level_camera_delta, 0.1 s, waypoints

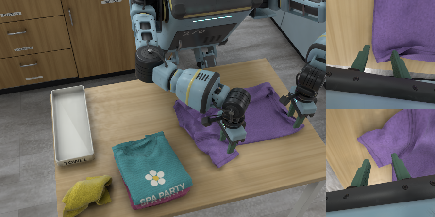R 225 979 706, 0 100 0, -33 0 94, 46. L 482 982 821, -1 100 0, -14 0 99, 46. Base. Camera 1828, 1 75 66, 100 -1 0

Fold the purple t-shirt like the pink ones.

R505503497499484500500 L503503499500500500500 B500500500
